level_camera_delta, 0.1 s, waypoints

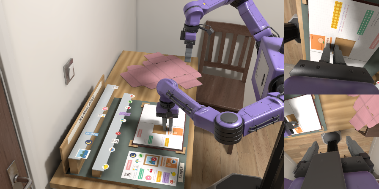R 234 634 1316, 0 100 0, 18 0 98, 94. L 133 878 1067, 7 100 -2, -98 7 17, 16. Base. Camera 919, 1 55 84, 100 -2 0

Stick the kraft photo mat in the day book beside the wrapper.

R500500500 L499496499500500500501
